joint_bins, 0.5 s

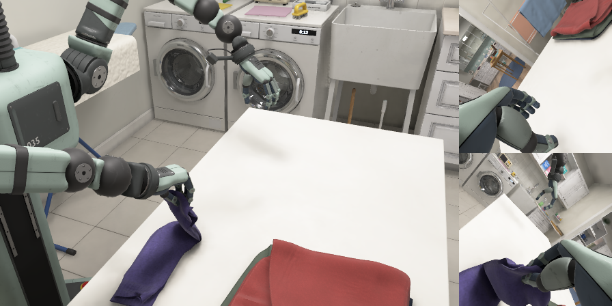R joints 120 37 53 119 8 0 -75, 456 8 121, 11 31 -94, 35 88 33, 0, tips 13 31 106, 18 44 106, 4 44 107, -11 38 103. L joints 167 25 -18 109 -3 -20 -38, 497 370 195, 0 1 -100, -99 16 0, 49, tips 12 -8 105, 18 -70 106, 3 -70 105, -11 -71 102. Torso joints 648. Base. Camera 825 -594 640, -34 79 -51, 92 39 -1

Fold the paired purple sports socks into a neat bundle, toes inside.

106 159 113 124 93 92 74 0 128 128 128 128 128 128 128 128 128 128 128 128 128 128 128 128 128 128 128 157 128 128 128 128 128 128 128 128 128 128 128 128 128 128 128 128
